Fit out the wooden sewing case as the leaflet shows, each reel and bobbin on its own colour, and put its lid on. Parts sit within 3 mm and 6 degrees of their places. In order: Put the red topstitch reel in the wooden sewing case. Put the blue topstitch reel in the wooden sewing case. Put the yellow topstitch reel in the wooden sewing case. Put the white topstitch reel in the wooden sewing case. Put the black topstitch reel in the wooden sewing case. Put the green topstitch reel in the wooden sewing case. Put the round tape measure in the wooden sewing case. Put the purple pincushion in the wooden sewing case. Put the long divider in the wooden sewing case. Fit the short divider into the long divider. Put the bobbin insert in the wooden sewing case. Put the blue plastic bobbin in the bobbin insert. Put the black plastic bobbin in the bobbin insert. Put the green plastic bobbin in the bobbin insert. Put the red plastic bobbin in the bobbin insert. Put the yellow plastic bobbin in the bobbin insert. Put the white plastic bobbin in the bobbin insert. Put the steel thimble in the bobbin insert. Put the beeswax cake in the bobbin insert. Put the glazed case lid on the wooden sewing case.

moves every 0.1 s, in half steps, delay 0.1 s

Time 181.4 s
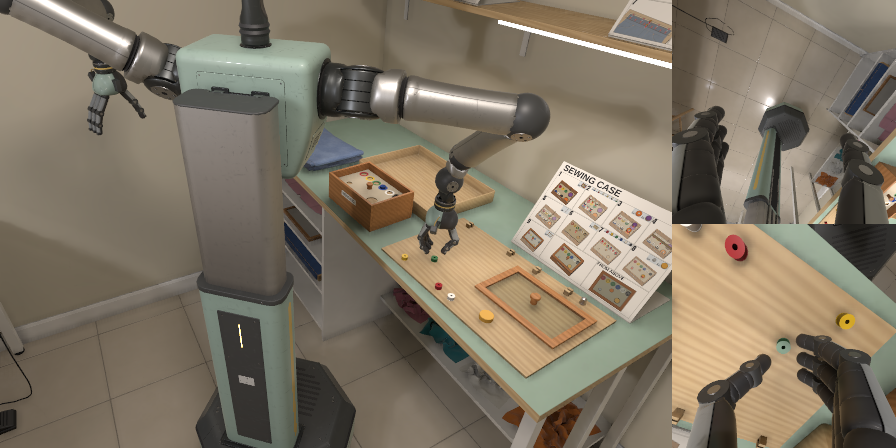C534 R582716539499600501408499539029t500476645i523522646m500522647r477522646e601591488 L341638585501600500566500576126t500576645i523426647m500426647r477426647e332539515

R501530498
R499520497
R499510497
hold
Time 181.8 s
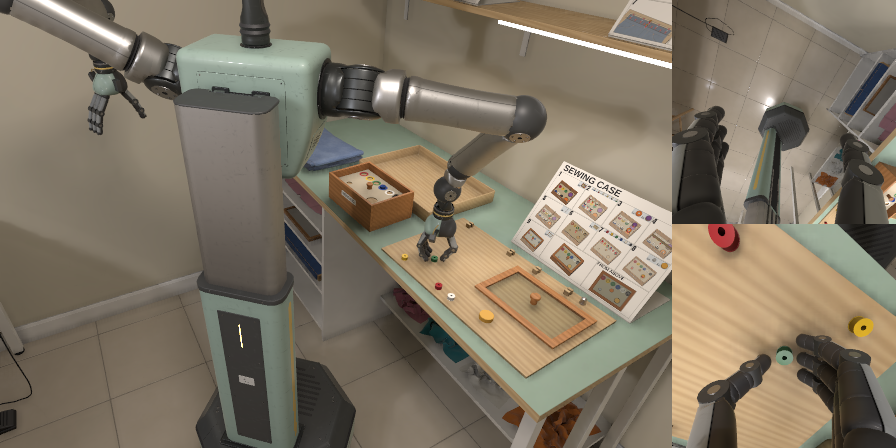C534 R582722539500600501408500539029t500476645i523522646m500522647r477522646e602594492 L341638585501600500566500576126t500576645i523426647m500426647r477426647e332539515

hold
Rt500501500i500499500m500498500
Rt500505500i500496500m500495500r500496500
hold
Ri500496500m500495500
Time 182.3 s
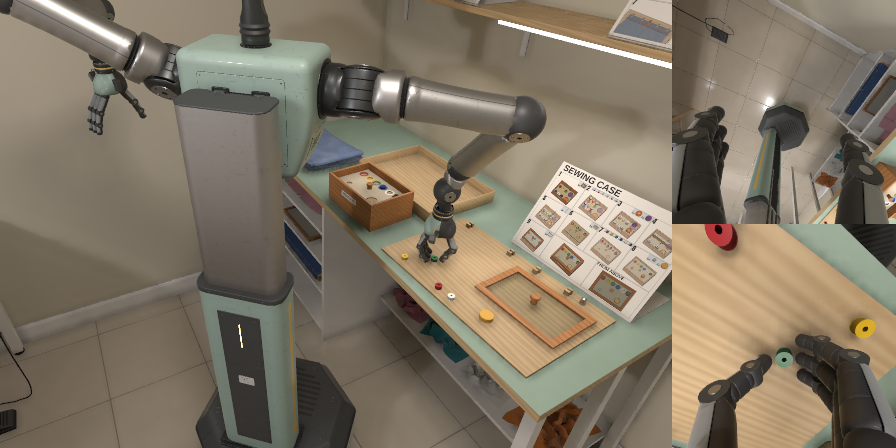C534 R582723539500600501408500539025t500478645i523521646m500520647r477521646e602594492 L341638585501600500565500576126t500576645i523426647m500426647r477426647e332539515

Rt500505500i500496500m500495500r500496500
Rt500505500i500496500r500496500
Rt500499500i500496500m500499500
Rt500501499i500501500m500498499r500501500
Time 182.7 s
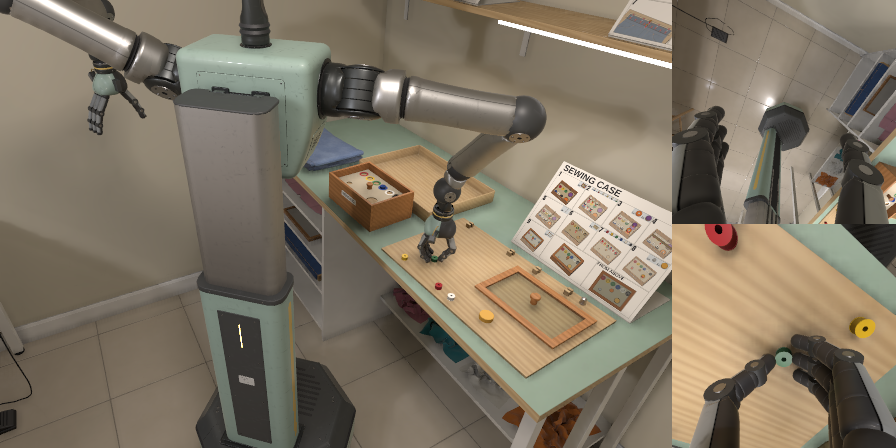C534 R582723539500600501408500539018t500482645i523516646m500517647r477516646e602594492 L341638585501600500565500576126t500576645i523426647m500426647r477426647e332539515

Rt500503499i500501500m500497499r500501500
Ri500501500
R498496499
R498480499
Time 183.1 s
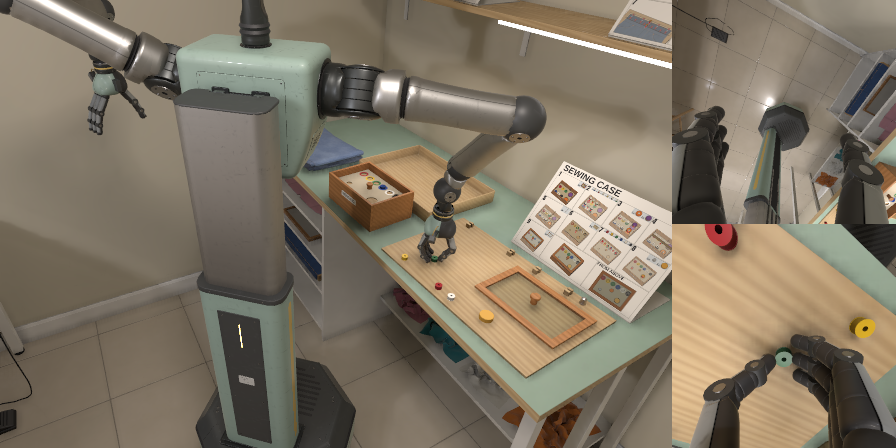C534 R582723539500600501408500539017t500482645i523516646m500517647r477516646e602594492 L341638585501600500565500576126t500576645i523426647m500426647r477426647e332539515

R497460501m500496499
R495436507500502500500i500499500
R492420514
R485418529500502500500
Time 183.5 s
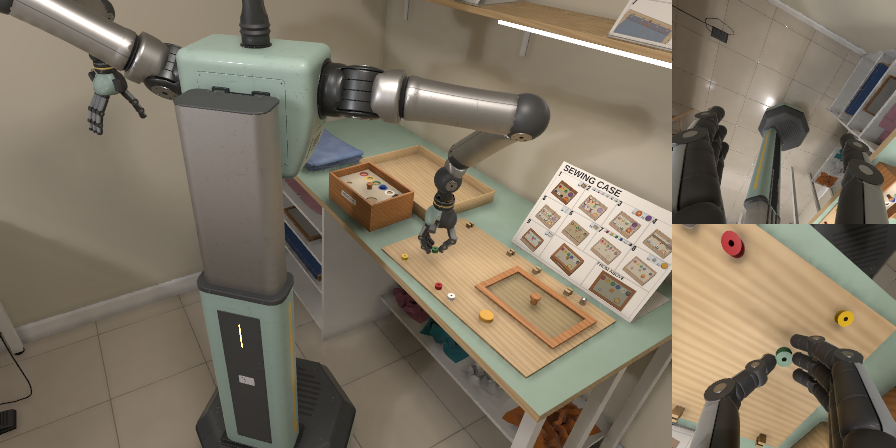C534 R582712540500600502408500540017t500482645i523516646m500517647r477516646e601591488 L341638585501600500565500576126t500576645i523426647m500426647r477426647e332539515

R479428545
R472440562500504500500
R465452575497506501500
R462466584497506501500e512510592 Le500500500
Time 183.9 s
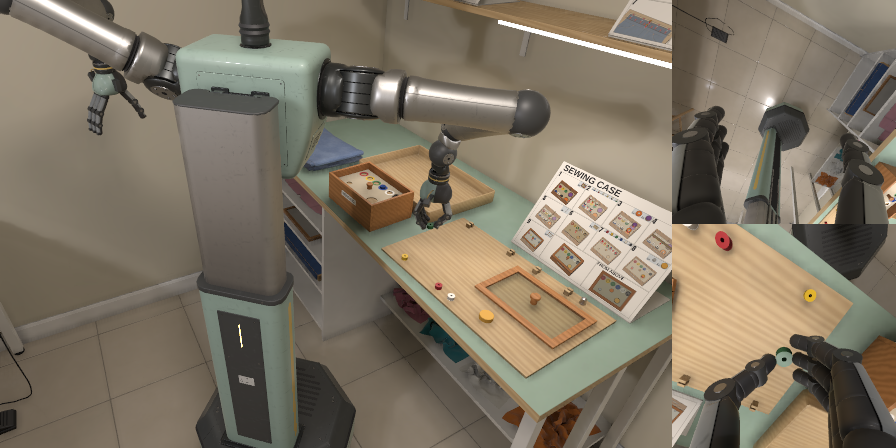C534 R576697551500600502409499542017t500482645i523516646m500517647r477516646e602590489 L341638584501600500565500576126t500576645i523426647m500426647r477426647e332539515

R460478590500506500500e507506607
R459488591501506498500
R455496590500506500500
R455498590500506500500
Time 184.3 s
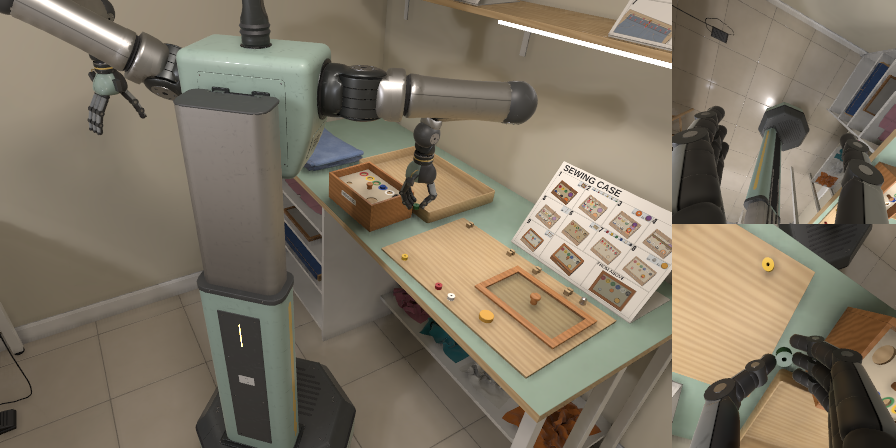C534 R567693571500600501411500546017t500482645i523516646m500517647r477516646e603591511 L341638585501600499566500576126t500576645i523426647m500426647r477426647e332539515

R457498593500508500500
R457498593500506500500
R456498594502506501500
R457500593502506501500e461500592
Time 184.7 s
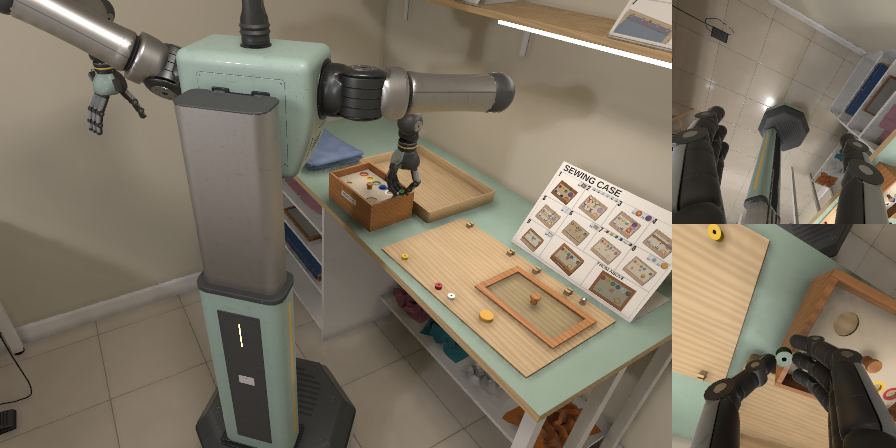C534 R558693592500600501414500551017t500482645i523516646m500517647r477516646e599594534 L341638585501600500565500576126t500576645i523426647m500426647r477426647e332539515

R457500593503506499500
R458498595
R458500589500502500500
R461500581500502500500
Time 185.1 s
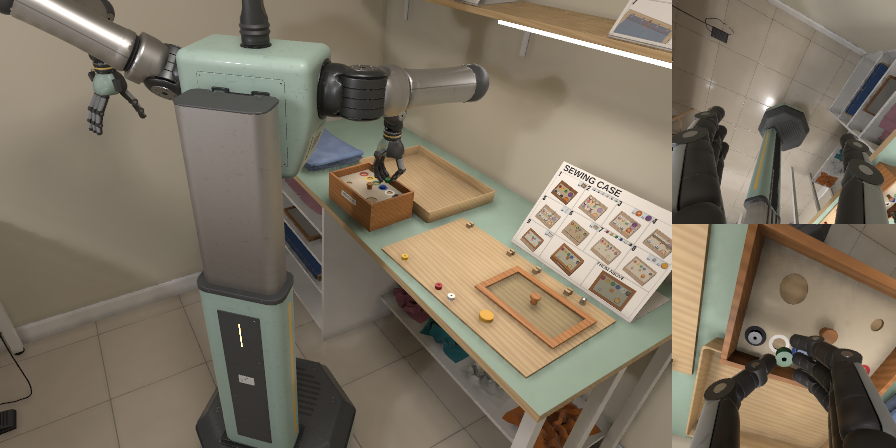C534 R548693613500600501416499554017t500482645i523516646m500517647r477516646e589594554 L341638585501600500565500576126t500576645i523426647m500426647r477426647e332539515

R466500573
R480506548
R492510522
R498508506
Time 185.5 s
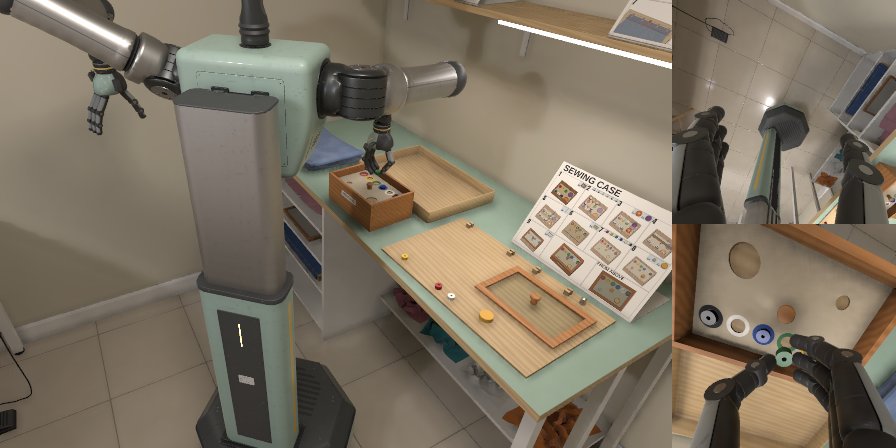C534 R542694626500600501416500554017t500482645i523516646m500517647r477516646e578596567 L341638585501600499565500576126t500576645i523426647m500426647r477426647e332539515

hold
R501498498502500501500
R501498498
R501500498
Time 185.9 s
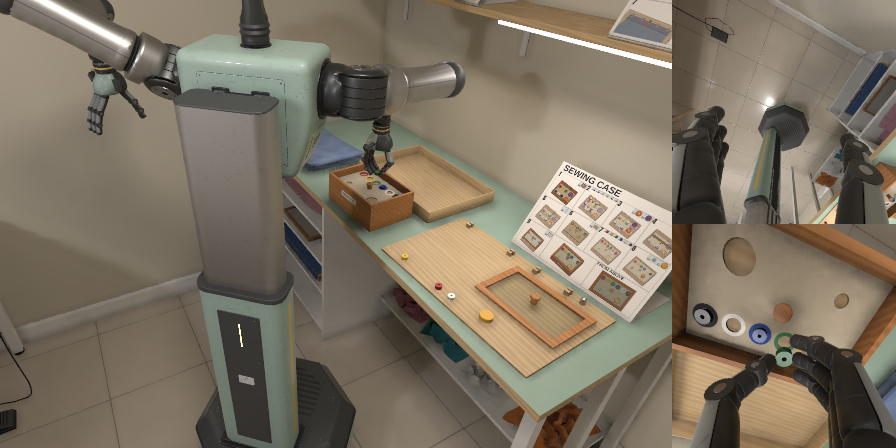C534 R541695627500600502416499554017t500482645i523516646m500517647r477516646e577597568 L341638585501600500565500576126t500576645i523426647m500426647r477426647e332539514

R501508498
R501516498
R498524499
R498528499
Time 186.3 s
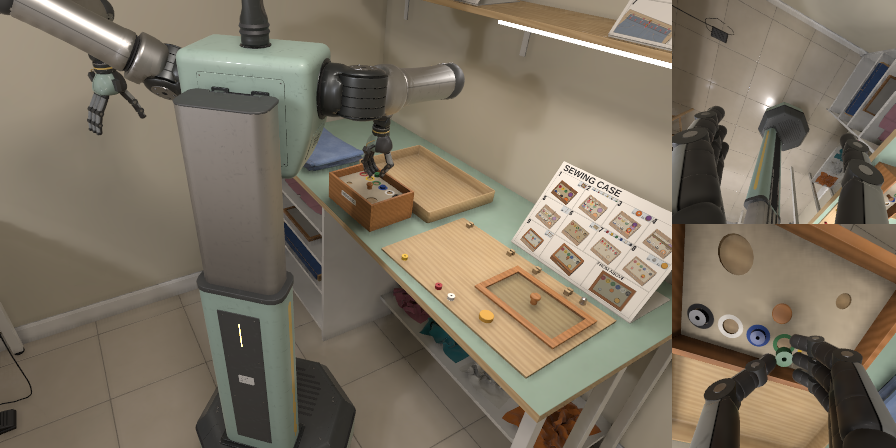C534 R541698628500600502416499554017t500482645i523516646m500517647r477516646e576598568 L341638585501600500565500576126t500576645i523426647m500426647r477426647e332539515

R501524498
R501518498
R501512498
R503506499
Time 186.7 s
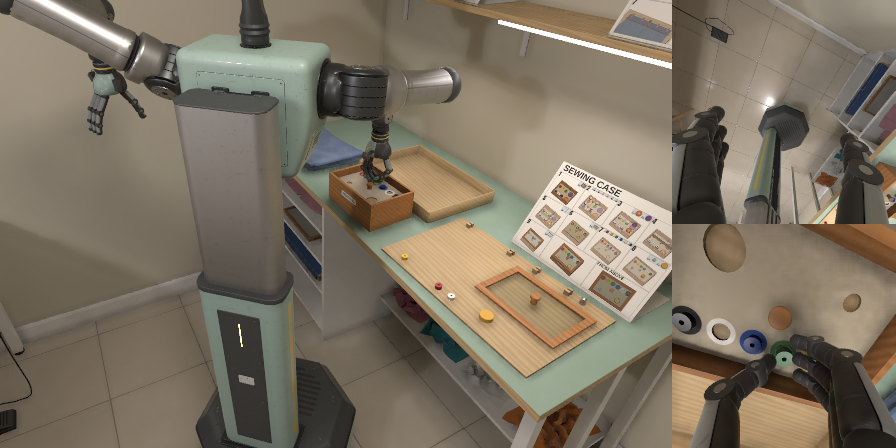C534 R541703628500600502416499554017t500482645i523516646m500517647r477516646e575601569 L341638585501600499565500576126t500576645i523426647m500426647r477426647e332539515

R503504499
R503504499
R503504499
R501502498497500501500m500497499r500499500
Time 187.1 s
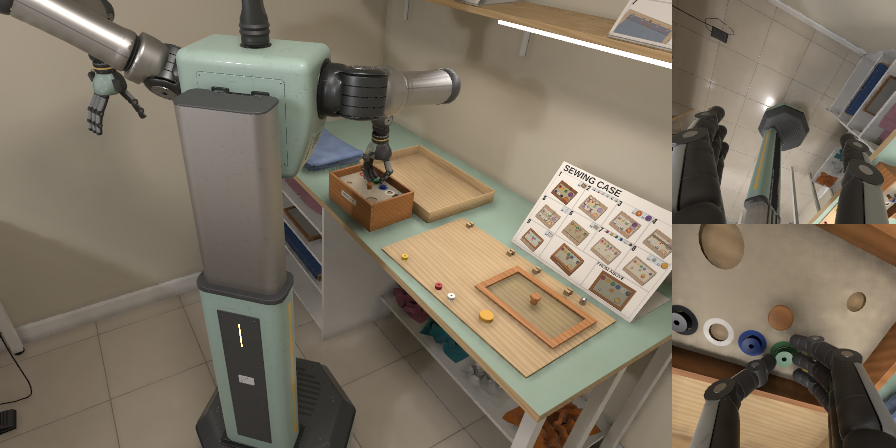C534 R541704628500600502416499554017t500482645i523516646m500517647r477516646e575602569 L341638585501600500565500576126t500576645i523426647m500426647r477426647e332539515

R498500499t500501500m500499500r500499500
R498500499500500500500t500499500m500501500r500501500e493494508
Ri500501500
Rt500499500i500502500m500502500r500502500
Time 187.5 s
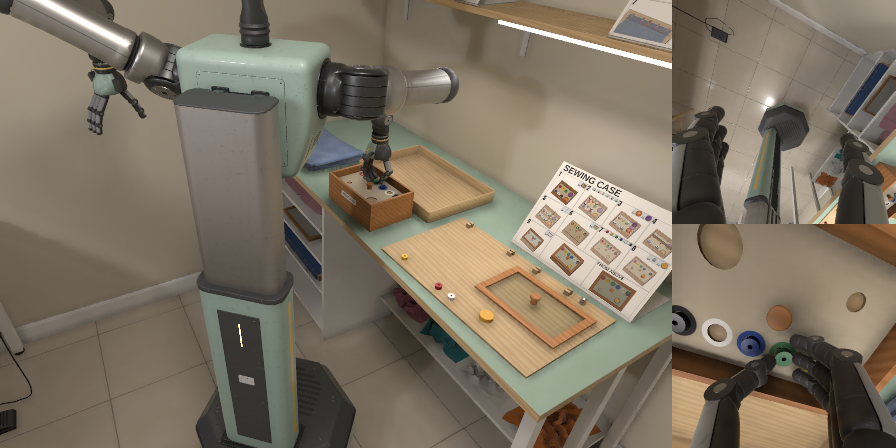C534 R541705628500600501416500554018t500482645i523516646m500517647r477516646e574601570 L341638585501600500566500576126t500576645i523426647m500426647r477426647e332539515

Rt500499500m500502500r500502500
Rt500498500i500502500m500503500r500502500
Rr500501500
Rt500497500i500501500
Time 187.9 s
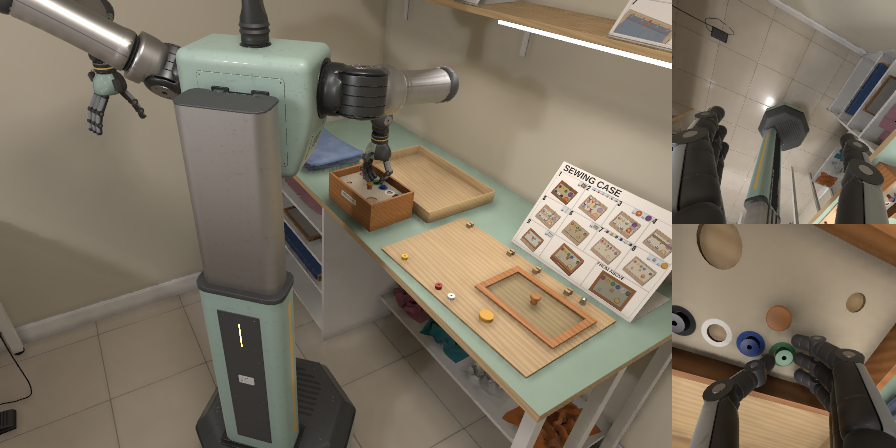C534 R541705628500600501416500554020t500481645i523517646m500518647r477518646e574601570 L341638585501600500566500576126t500576645i523426647m500426647r477426647e332539515

Rm500502500
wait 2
Rm500501501
R503496499
R503478499
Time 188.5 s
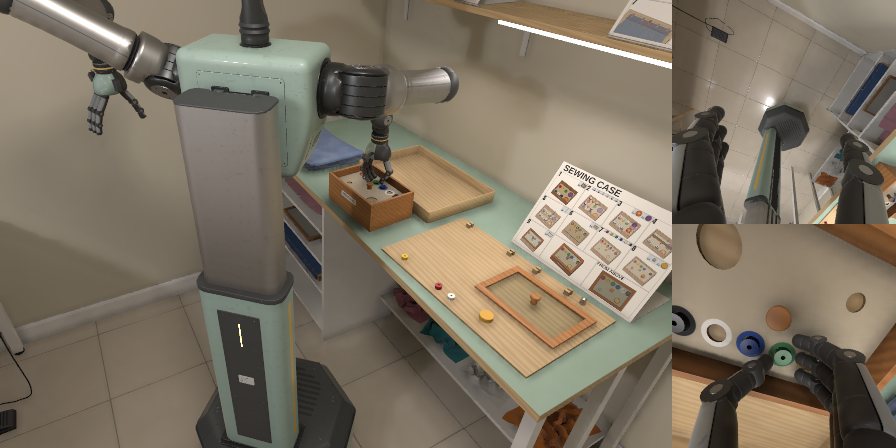C534 R541705628500600501416500554025t500478645i523518646m500521647r477519646e574601570 L341638585501600500565500576126t500576645i523426647m500426647r477426647e332539515

R501458496t500498500i500503500m500502500r500502500
R504452484i500504500m500502499r500503500
R511458466t500498500r500503500
R521468438r500503500
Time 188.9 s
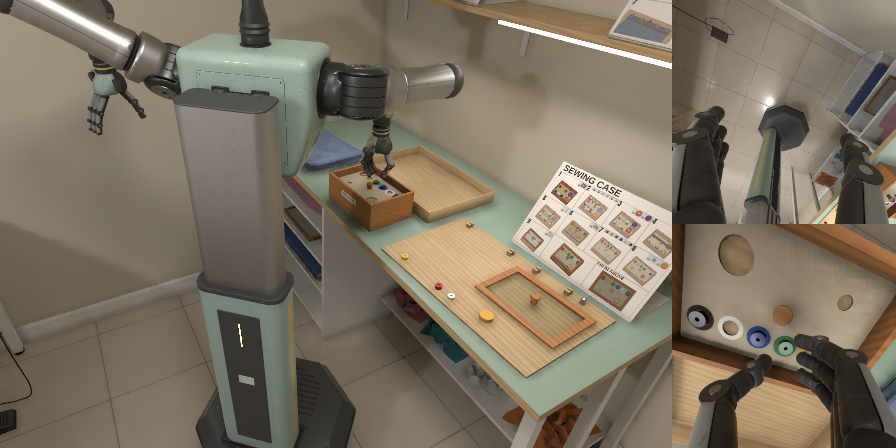C534 R542697626500600501416499554028t500477645i523521646m500522647r477520646e576597568 L341638585501600499565500576126t500576645i523426647m500426647r477426647e332539515

R530478409
R533488395
R534492393500498500500
R534496393e551488415
